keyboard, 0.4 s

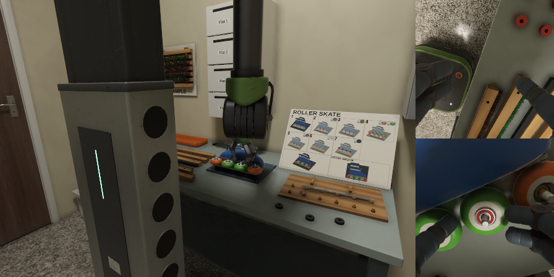R 134 352 911, -1 100 1, 59 1 -81, 46, tips 0 -37 146, 12 26 133, -12 27 133. L -423 262 1060, 0 100 0, 36 0 93, 65, tips 0 42 146, 12 -40 147, -12 -41 146. Base. Camera 426, -1 26 97, 100 3 0

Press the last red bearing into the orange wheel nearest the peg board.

R> r11 w1 z2 thumb 0 9 -3 index 0 -9 -1 middle 0 -8 -1
